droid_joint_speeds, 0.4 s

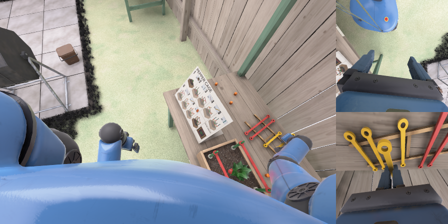R joints 50 28 39 4 -40 -7, 465 -655 773, 33 -32 -89, 70 71 0, 11. L joints 10 -35 143 0 -108 -9, 212 238 955, 0 0 -100, 0 100 0, 94. Torso joints 768. Base. Camera 92 12 1672, 43 9 -90, 19 -98 0

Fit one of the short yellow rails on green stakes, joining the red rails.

[-0.06, -0.47, 1.25, -0.10, -0.77, 0.18, 1.00, 0.00, 0.00, 0.00, 0.00, 0.00, 0.00, 0.00, 0.000, 0.000, 0.000, 0.000]
